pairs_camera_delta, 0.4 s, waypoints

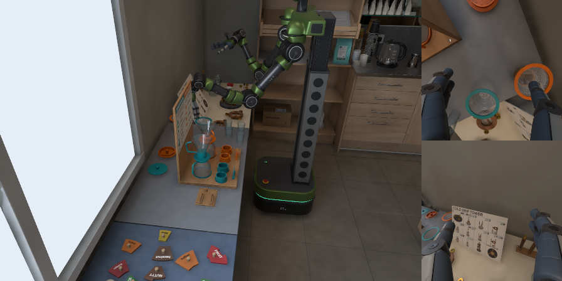R 38 -679 2415, -90 43 -4, -28 -50 82, 126, tips 0 -75 146, 12 74 147, -12 74 147. L -140 -173 2035, -9 90 42, -74 -34 58, 126, tips 0 75 145, 12 -74 147, -12 -74 147. Base. Camera 1075, -1 -85 -52

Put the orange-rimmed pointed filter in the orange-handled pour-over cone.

R: position x=+0 y=+0 z=+0 rotation rx=-0.1 ry=+0.0 rz=+0.0 thumb thumb_x=+0 thumb_y=+0 thumb_z=+0 | L: position x=-70 y=-16 z=+79 rotation rx=+5.2 ry=+3.9 rz=-2.8 thumb thumb_x=+0 thumb_y=+0 thumb_z=+0 index index_x=+0 index_y=-1 index_z=+0 middle middle_x=+0 middle_y=-1 middle_z=+0 | base forward=+0 left=+0 turn_left=+0.0
